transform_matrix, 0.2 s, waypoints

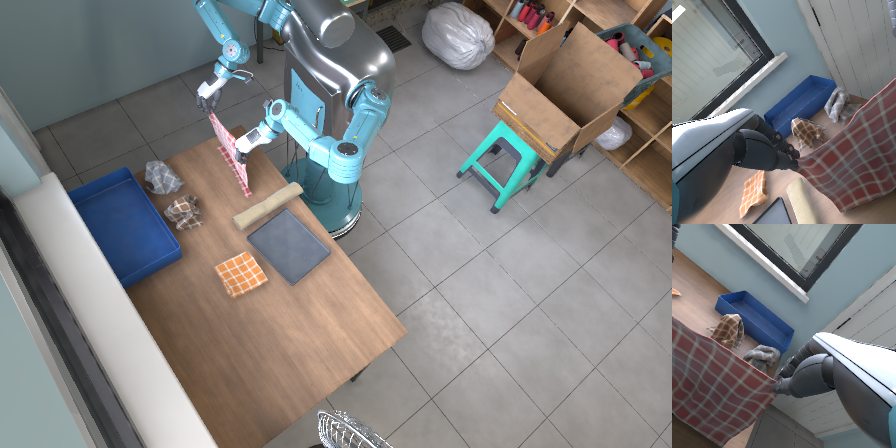R 455 -131 231, 13 8 -99, 99 -4 12, 0, tips 13 43 125, 17 51 125, 3 49 125. L 464 91 227, 12 -9 -99, -99 4 -12, 0, tips 17 -41 126, 26 -47 125, 5 -47 125. Base. Camera 932 908 1505, -39 -31 -87, -78 61 13
right matrix: 0.033 0.992 0.125 0.455 0.996 -0.043 0.076 -0.131 0.080 0.122 -0.989 0.231; gripper: 0.000; thumb: 0.013 0.043 0.125; index: 0.017 0.051 0.125; middle: 0.003 0.049 0.125
left matrix: -0.049 -0.992 0.120 0.464 -0.995 0.038 -0.092 0.091 0.087 -0.124 -0.988 0.227; gripper: 0.000; thumb: 0.017 -0.041 0.126; index: 0.026 -0.047 0.125; middle: 0.005 -0.047 0.125
base: 0.000 0.000 0.000

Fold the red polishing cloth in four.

right matrix: 0.030 0.987 0.156 0.437 0.996 -0.042 0.074 -0.130 0.080 0.153 -0.985 0.244; gripper: 0.001; thumb: 0.018 0.066 0.116; index: 0.019 0.037 0.119; middle: 0.004 0.043 0.122
left matrix: -0.051 -0.987 0.150 0.447 -0.995 0.038 -0.092 0.092 0.085 -0.154 -0.984 0.239; thumb: 0.017 -0.067 0.116; index: 0.020 -0.036 0.120; middle: 0.005 -0.040 0.122
base: 0.001 0.000 0.000
